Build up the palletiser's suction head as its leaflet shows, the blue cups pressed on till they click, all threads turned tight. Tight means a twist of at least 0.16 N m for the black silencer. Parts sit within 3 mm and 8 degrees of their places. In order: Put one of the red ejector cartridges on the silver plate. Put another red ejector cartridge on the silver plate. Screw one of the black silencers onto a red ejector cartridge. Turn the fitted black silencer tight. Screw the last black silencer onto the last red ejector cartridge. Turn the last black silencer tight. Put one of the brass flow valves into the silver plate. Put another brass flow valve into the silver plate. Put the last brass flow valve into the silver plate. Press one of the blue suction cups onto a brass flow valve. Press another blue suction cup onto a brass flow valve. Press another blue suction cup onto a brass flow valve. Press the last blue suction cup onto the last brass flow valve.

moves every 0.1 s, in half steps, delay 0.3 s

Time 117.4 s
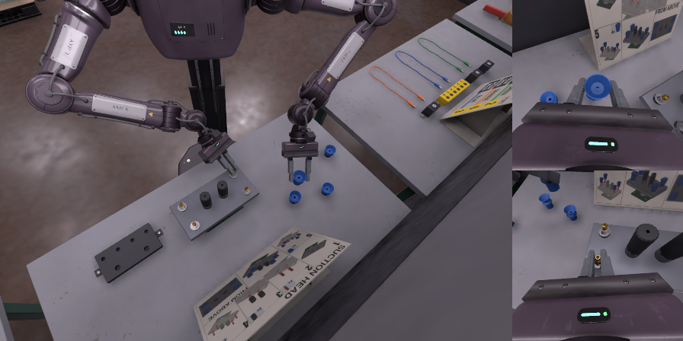C561 R491700354561565454440500420010e377627365 L546692343508565425401499489044e588603441

R499500503
hold
hold
hold
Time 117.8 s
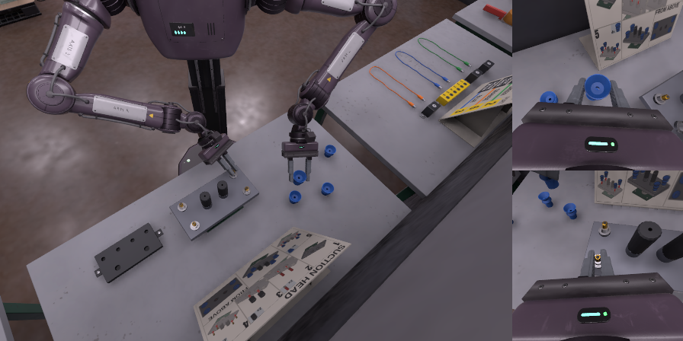C561 R491702354561565455441500420011e377627365 L546692343508565425401499489044e588603441

hold
R488474508e491484497 L475496500499504498500
R473454509500502500500 L450496495499508498500
R449454485500508500500 L424494491500514500500
R429464456501514502500 L408492490500518500500e492516450
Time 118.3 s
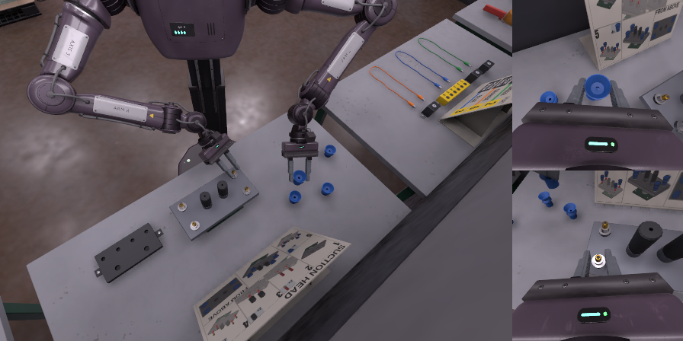C561 R492702354561565455441500420026e377628365 L546692343508565425401499489044e588603441

R421478437503518503500 L401492488500518500500e489514440
R420490429503522503500 L401494488500518500500
R420496427503524501500 L402498490500518500500
R417498432503524501500 L406502490498518501500
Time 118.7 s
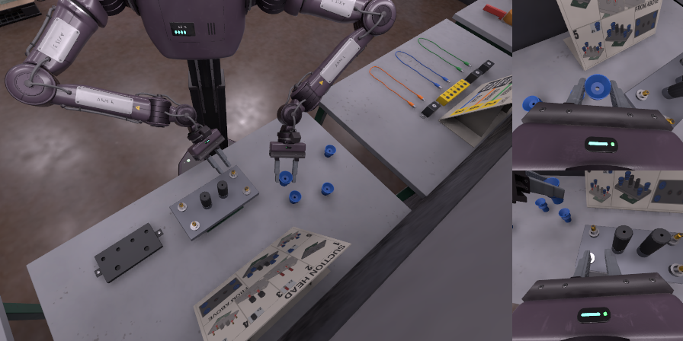C561 R482693350558566452436500423026e367621366 L531691341501565424400500499044e587606433

R409500441503526501500 L420510492498514501500
R402500452503526501500 L440520496500508500500
R398498464501524502500 L466526500
R396498471501524502500e458474539 L490526501
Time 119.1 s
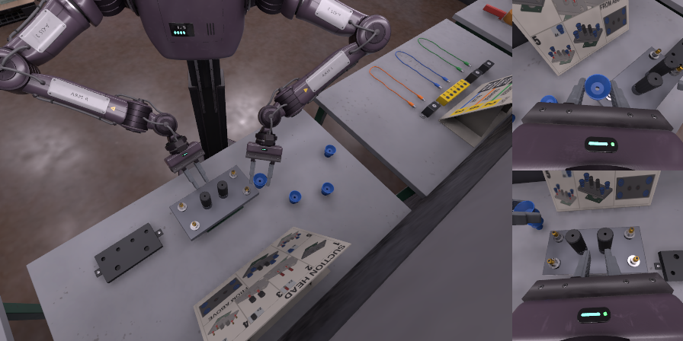C561 R464692334548568444424500435026e356615372 L510691338490565424401500513044e583611420

R395500479500526500500 L499516504
R395498486498526501500
R393500495498524501500
R392500499498524501500 L501498502
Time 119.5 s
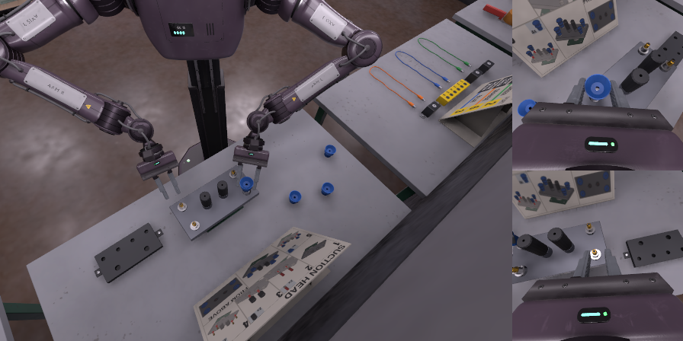C561 R442692325535569437413501451026e346610381 L502696337488565425401500516044e579616413

R396500502498524501500
R404498502497522499500
R429498502497518499500
R454498502498512501500
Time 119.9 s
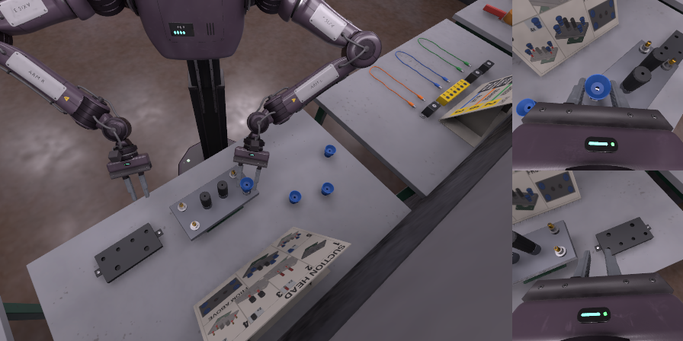C561 R418692322523569431405500469026e336606394 L502697337488565425401500516044e579616413

R478498503
hold
hold
hold
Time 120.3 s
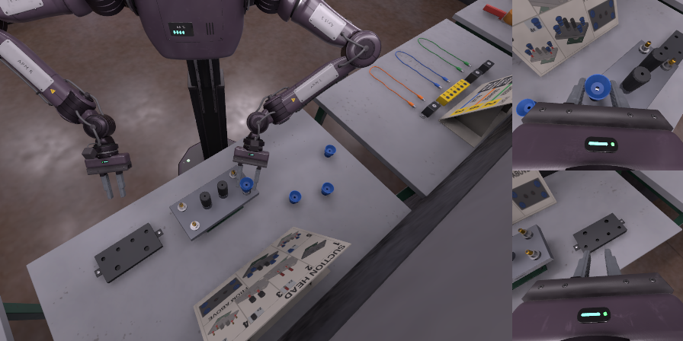C561 R401692322514568428402500482026e332603403 L502697337488565425401500516044e579616413

hold
hold
R503498503 L501500504
hold
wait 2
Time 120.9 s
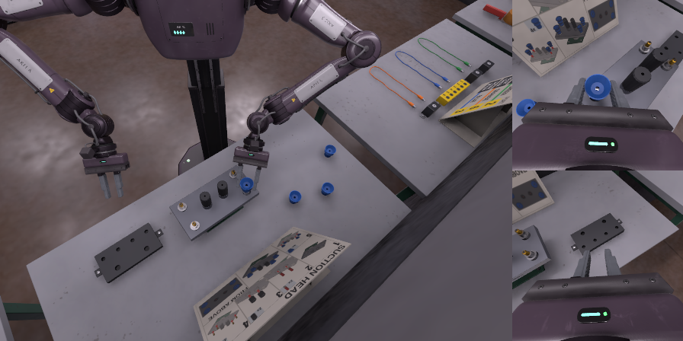C561 R401692322513568428402500482026e332602404 L502697337488565425401500516044e579616413

L503502503
L503504503
L503504503
L501502502
L501502502
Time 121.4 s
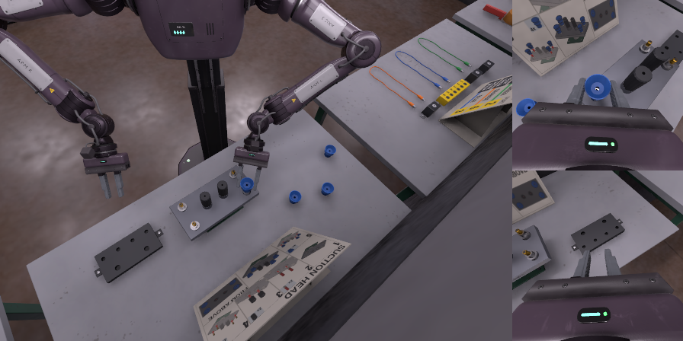C561 R401692323513568428402500482026e332603404 L502697337488565425401500516044e579616413

hold
L501502504
L501504504
L501504502
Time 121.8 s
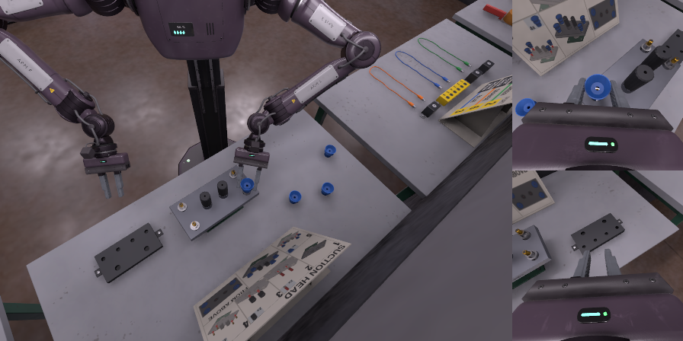C561 R401692323513568428402500482026e332603404 L502698337488565425401500516044e579617413

L501504502
hold
hold
hold
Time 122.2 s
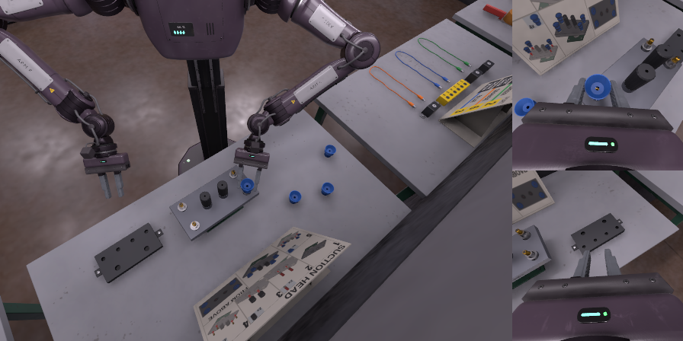C561 R401692323513568428402500482026e332603404 L502699337488565425401500516044e578617413

L501506502
L501514502
L501516504
L501514504
L501516504
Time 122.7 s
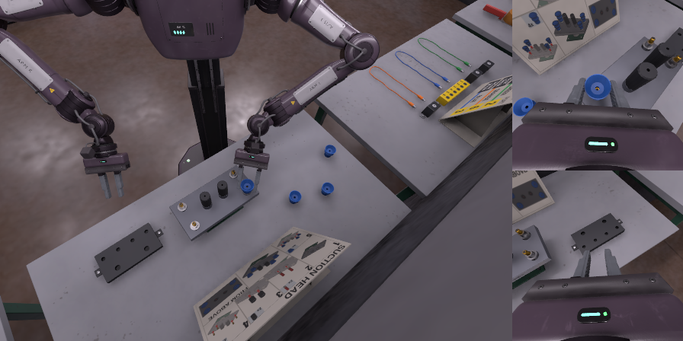C561 R401692323513568428402500482026e332603404 L502700337488565425401500516044e578617412

hold
L501506504
L501498504502500499518
L501496504
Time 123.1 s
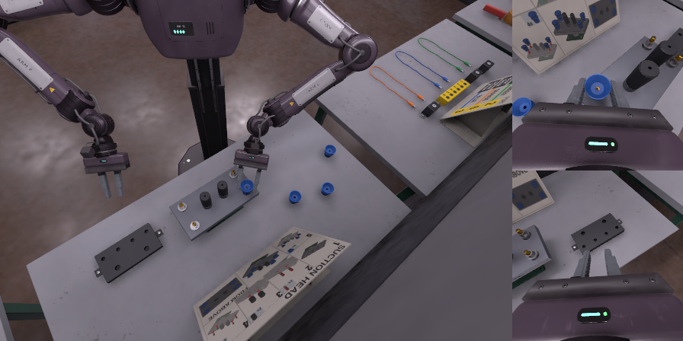C561 R401692323513568427402500482026e332603403 L502701337488564424401500516044e577618412

hold
hold
hold
hold
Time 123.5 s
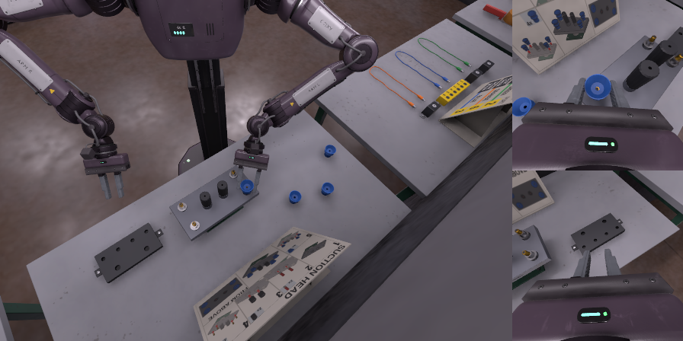C561 R401692322513568428402500482026e332603403 L502701337488565425401500516044e578618412

L503498501
hold
hold
hold
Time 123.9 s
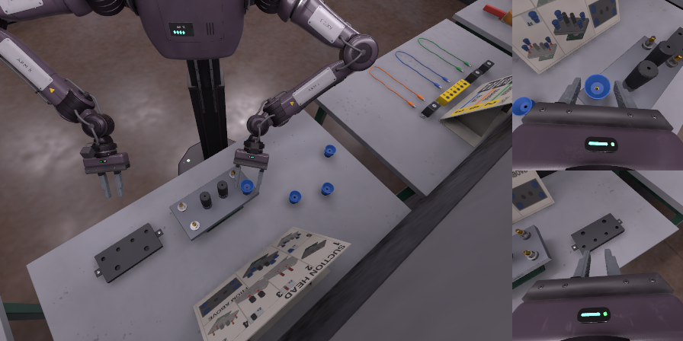C561 R401692323513568428402500482026e332603404 L502701337488565425401500516062e578618412

L503476516e511482509
L512454532501500502506e521472527
L543462549503494501500e532468553
L573484565504486499500e534470573
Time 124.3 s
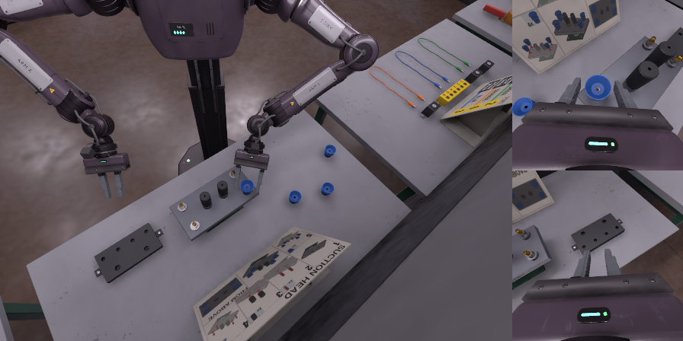C561 R401692322513568428402500482026e332603404 L502700337488565425401500516062e578618412

L588502570504482501500e528476579
L592514569504478501500e522476575
L594518564503476501500
L594522562503476501500
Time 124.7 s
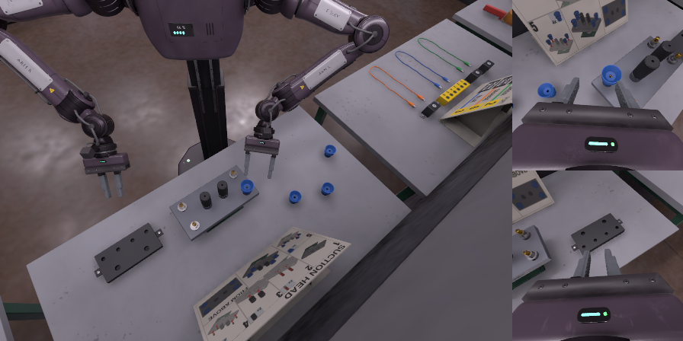C561 R401692323513568428402500482026e332603404 L513693349493566425400500509068e584611424

L592522563502476499500
L592522563504476499500
L592522563502476499500
L592522565502476499500
